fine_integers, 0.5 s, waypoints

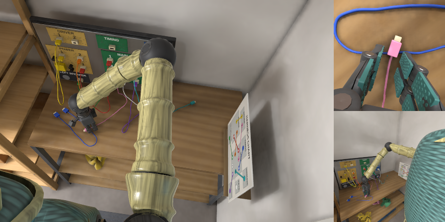R 678 -44 788, 2 -5 -100, 97 25 0, 30. Camera 34 -214 1954, 49 -17 -85, -21 -98 8
67839,-4370,78836,18978,24460,-496,3006

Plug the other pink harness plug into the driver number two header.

67896,-4359,78569,18963,24439,-510,6
